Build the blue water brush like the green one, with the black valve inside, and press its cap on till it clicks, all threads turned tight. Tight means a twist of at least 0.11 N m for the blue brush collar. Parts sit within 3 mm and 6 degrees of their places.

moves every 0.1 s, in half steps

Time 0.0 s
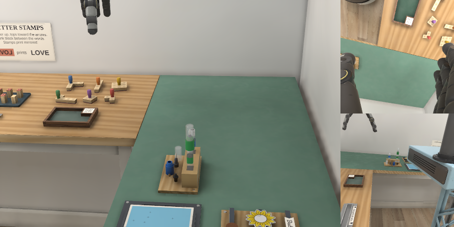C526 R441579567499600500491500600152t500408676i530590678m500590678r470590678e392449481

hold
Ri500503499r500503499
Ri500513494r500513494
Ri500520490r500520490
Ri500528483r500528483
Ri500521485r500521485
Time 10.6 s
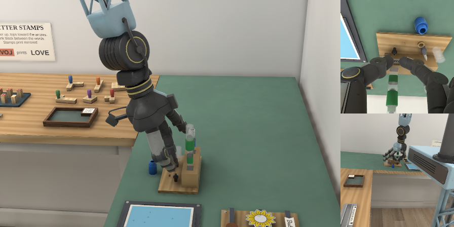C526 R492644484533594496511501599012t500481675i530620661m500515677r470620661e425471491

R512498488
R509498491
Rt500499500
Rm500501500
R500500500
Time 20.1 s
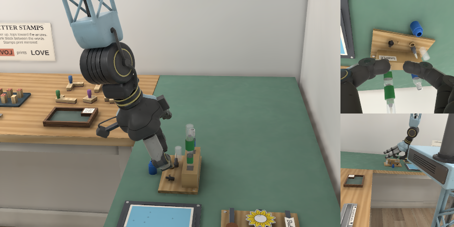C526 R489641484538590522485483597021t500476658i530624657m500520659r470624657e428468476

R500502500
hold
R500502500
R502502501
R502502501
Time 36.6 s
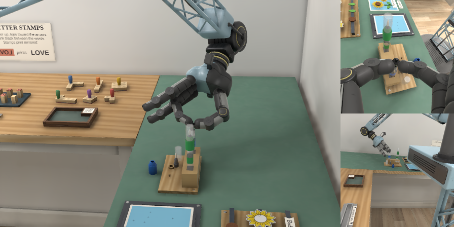C526 R504631502461556427409486538005t500483658i530611668m500511660r470611668e462524489

R500508500
R500508500
R500508500
hold
Rm500496498
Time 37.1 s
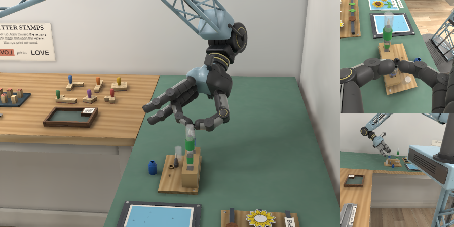C526 R504631502461556427409487538005t500484657i530611668m500512660r470611668e463524489

R497508501i500503497m500495498r500503497
Ri500502498r500502498
Rt500502500i500501499m500494497r500501499
R500504500
R500502500i500503498r500503498
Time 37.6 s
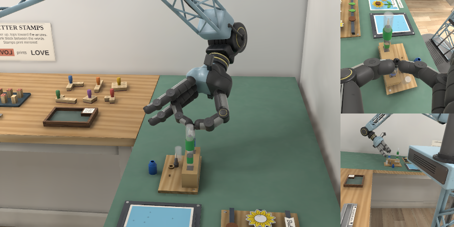C526 R504631502461556427409487538005t500484657i530608670m500512660r470608670e462524489

R498498499
R498496499
R500494500t500502499m500496498
Rt500501499i500504497m500497498r500504497
Ri500505496r500505496
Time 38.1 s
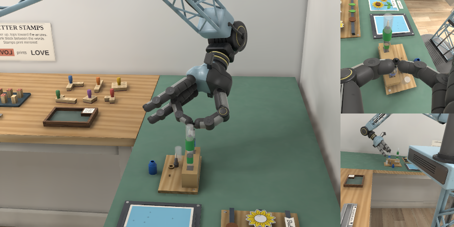C526 R504631502461556427409486538005t500483658i530610669m500511660r470610669e462523489

Ri500506496r500506496
hold
hold
Rt500502499i500504496m500498499r500505496
hold
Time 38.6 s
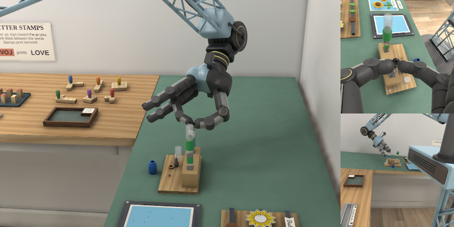C526 R504631502461556427409486538005t500483658i530612667m500511660r470613667e462523489

hold
hold
R498502499
R498504499
R500506500
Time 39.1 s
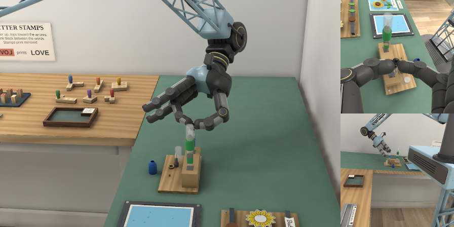C526 R504631502461556427409486538005t500483658i530610669m500511660r470613667e462524489

R500506500
R500508500
R500510500
hold
Rm500496498r500503498
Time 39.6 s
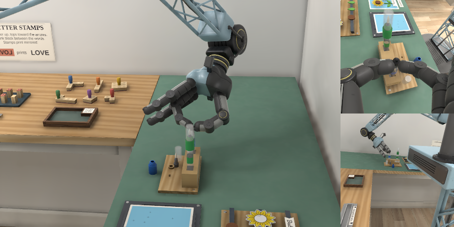C526 R504633502461556427409486538005t500483657i530610669m500511660r470613667e463525489

hold
Rm500498499
Rm500498500
R498496499
R498494499
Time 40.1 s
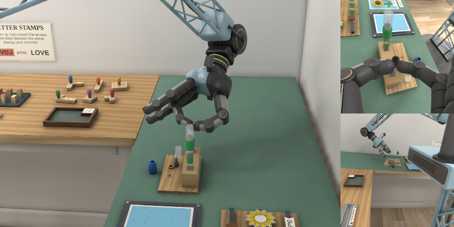C526 R504632502461556427409486538002t500484657i530610669m500509659r470616665e463525489

R498492499t500502499
R500492500m500498499
R500492500t500502500
Ri500506495
hold
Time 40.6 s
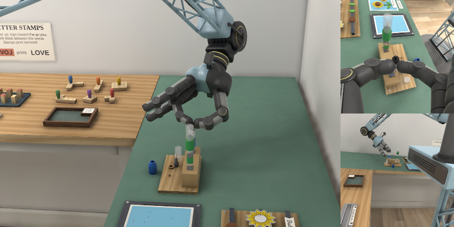C526 R504631502461556427409486538002t500484658i530610669m500509660r470616665e462523489

Rt500502499m500497499
hold
hold
R500496500520498496500
R500494500539498493500
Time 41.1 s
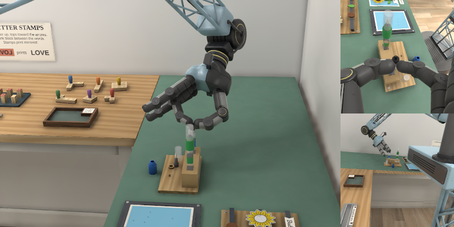C526 R504631503463562431408485536002t500484658i530610669m500509660r470616665e462521487

R502490496554500489500
R503494499563502491500
R503492499557502492500t500503499i500506496m500496498e477418406
R501492498544502493500i500505497r500499501e477436433
R499496502528500494500t500504498i500503498m500495497r500498501
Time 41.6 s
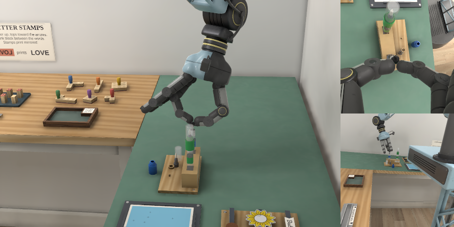C526 R504630503469589466407478528001t500484658i530614666m500509660r470616665e458500465

R500498500514500498500i500499500r500497502
R501500498507500499500i500498501r500497502
Rt500503499m500496498r500502498
Ri500497502r500505496
Rr500507495
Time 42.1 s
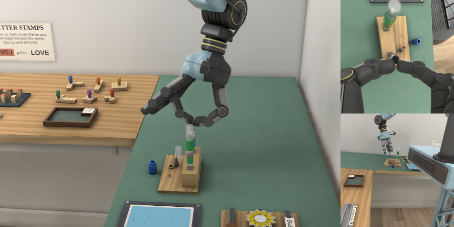C526 R504630503470590470406477527001t500484658i530611668m500509660r470608670e457498461

Ri500498501
R499502502
R499504502
R499506502
R500506500i500501499r500503498
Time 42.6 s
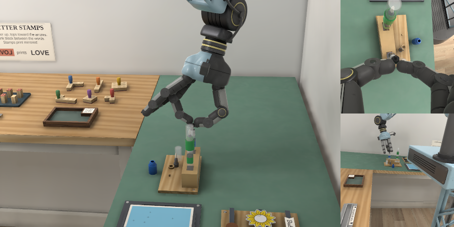C526 R504631503469590470406477527001t500484659i530609669m500509660r470614666e457498461

R500508500
R500508500
hold
hold
hold
